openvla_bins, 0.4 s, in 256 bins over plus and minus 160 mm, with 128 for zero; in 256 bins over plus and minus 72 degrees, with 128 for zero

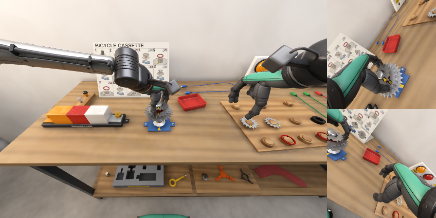R 240 -8 337, 0 74 67, -9 -67 74, 60, tips 15 9 124, 24 84 125, 6 85 125, -10 40 66, -21 39 59. L -15 -12 430, 0 69 72, -47 64 -61, 65, tips 15 -7 125, 23 -86 125, 7 -88 125, -10 -43 56, -21 -42 51. Base. Head 0 33. Camera 1273, 0 -74 -67

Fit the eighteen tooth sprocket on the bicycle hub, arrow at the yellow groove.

128 128 128 128 128 128 160 128 128 128 128 128 128 128 128 128 128 128 128 128 128 128 128 128 128 128 128 128 174 126 131 129 128 128 128 128 127 128 128 128 128 128 128 128 128 128 128 128 128
